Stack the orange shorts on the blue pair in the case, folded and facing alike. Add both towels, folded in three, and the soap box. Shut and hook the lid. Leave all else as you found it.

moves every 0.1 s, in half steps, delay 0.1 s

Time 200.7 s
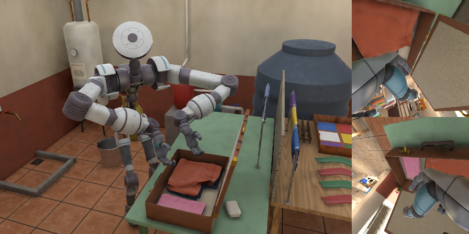C525 R489703575555476420514597480060t521518653i530598655m506598655e377633579 L529703597537476410491403522060t521482653i530402655m506402654e585660718

B478533554
L499500503 B476535557
B475537559
B475538560
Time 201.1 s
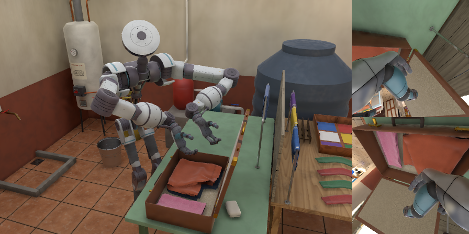C525 R525704607568476431517597483060t521518653i530598655m506598655e418633593 L560704636552476418487403520060t521482653i530402655m506402654e594661771

B474539562
B474539562
B474539562
B475538561
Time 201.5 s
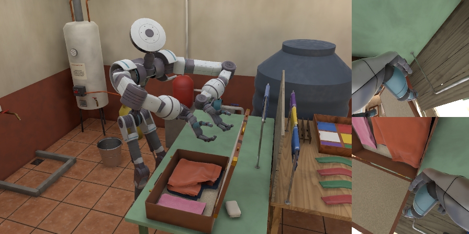C525 R551704641578476442519597486060t521518653i530598655m506598655e444633608 L582704675564476427484403518060t521482653i530402655m506402654e594661808

B475537560
B476536557
B477535555
B479533551
